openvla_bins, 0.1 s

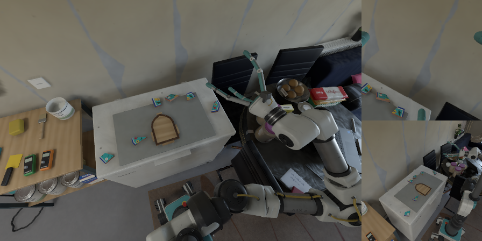R 183 -168 575, -53 -71 47, 85 -40 34, 175, tips 0 -96 200, 83 48 200, -83 48 200. Base. Camera 933, 0 -48 -88

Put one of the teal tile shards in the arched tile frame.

128 128 128 128 128 128 255 128 128 128 128 128 128 128 128 128 128 125 136
